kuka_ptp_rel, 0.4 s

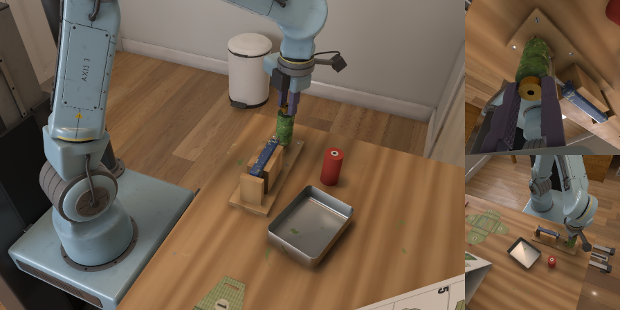R joints -65 14 -28 104 -14 76 137, 383 289 941, -1 0 -100, 83 -56 -1, 22. Torso joints 346. Camera 559 -365 1419, -31 67 -67, 91 42 -1

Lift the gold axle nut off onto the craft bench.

PTP_REL {A1 4.58, A2 0.09, A3 6.03, A4 -0.89, A5 -1.80, A6 0.06, A7 -29.01}
GRIP(0.2)
